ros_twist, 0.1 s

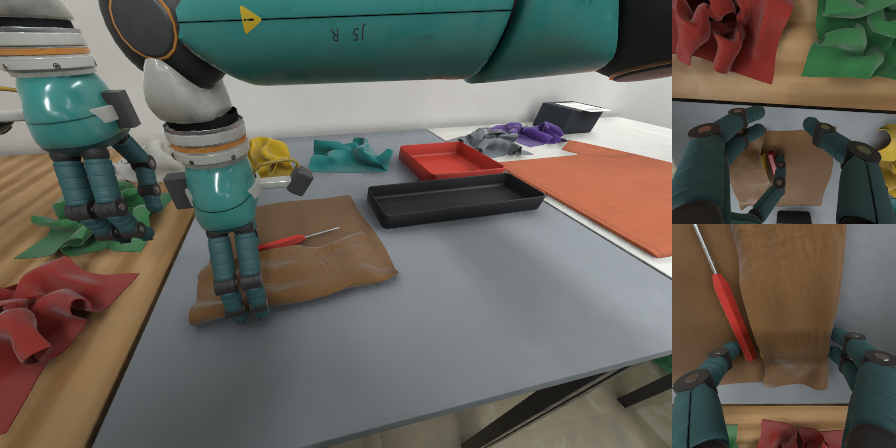R 412 43 19, 0 0 -100, -100 -4 0, 100, tips 0 -59 147, 12 58 148, -12 58 148. L 474 162 77, -1 0 -100, 100 0 -1, 42, tips 0 30 145, 12 -29 147, -12 -29 147. Base. Head -12 38. Camera 193 -18 247, 77 -17 -61, -21 -98 0

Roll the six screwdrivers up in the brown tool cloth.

right_twist: {linear: {x: -0.017, y: 0.002, z: 0.000}, angular: {x: 0.00, y: 0.00, z: 0.00}}
right_gripper: {position: 0.101}
right_thumb: {thumb_x: 0.000, thumb_y: 0.021, thumb_z: 0.011}
right_index: {index_x: 0.000, index_y: -0.016, index_z: 0.001}
right_middle: {middle_x: 0.000, middle_y: 0.000, middle_z: 0.000}
left_twist: {linear: {x: 0.000, y: 0.000, z: 0.000}, angular: {x: 0.00, y: 0.00, z: 0.00}}
left_gripper: {position: 0.042}
left_thumb: {thumb_x: 0.000, thumb_y: 0.000, thumb_z: 0.000}
left_index: {index_x: 0.000, index_y: 0.000, index_z: 0.000}
left_middle: {middle_x: 0.000, middle_y: 0.000, middle_z: 0.000}
cmd_vel: {linear: {x: 0.000, y: 0.000}, angular: {z: 0.00}}
head: {pan: 0.00, tilt: 0.00}
